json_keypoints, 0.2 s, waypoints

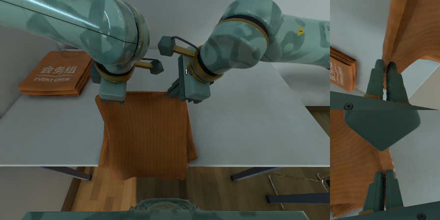R 437 -22 210, 28 42 -86, 95 1 32, 5. L 433 141 210, 29 35 -89, -95 0 -31, 7. Base. Head 0 54. Camera 184 0 480, 58 0 -81, 0 -100 0
{"right": {"points": [403.0, -72.6, 313.0, 425.4, -22.1, 205.7, 448.9, -21.9, 213.6]}, "left": {"points": [398.3, 98.3, 316.9, 420.3, 140.9, 206.0, 445.6, 140.9, 214.2]}, "base": [0.0, 0.0, 0.000], "head": [-0.002, 0.951]}

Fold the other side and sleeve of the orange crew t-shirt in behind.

{"right": {"points": [424.1, -73.7, 295.6, 444.9, -23.1, 188.2, 467.8, -22.9, 195.4]}, "left": {"points": [418.9, 97.7, 299.9, 438.8, 140.2, 188.6, 464.7, 140.2, 196.6]}, "base": [0.1, -0.1, 0.000], "head": [-0.001, 0.950]}
